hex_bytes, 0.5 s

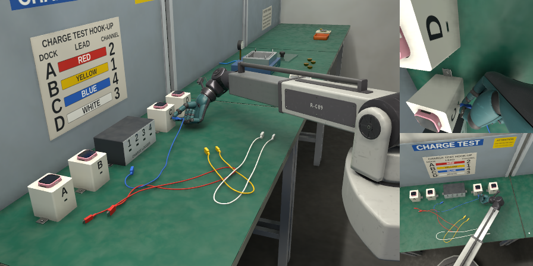R -107 540 1408, -89 2 -46, 3 100 -2, 0, tips 14 42 121, 16 58 122, 7 33 71, -8 29 64, -17 31 57. Base. Camera 590, -1 40 92, 100 3 0

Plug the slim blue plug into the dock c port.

8257F58237B48027B6FF781C7F78038017F37F17FF7F47F8800800800800800800800800800
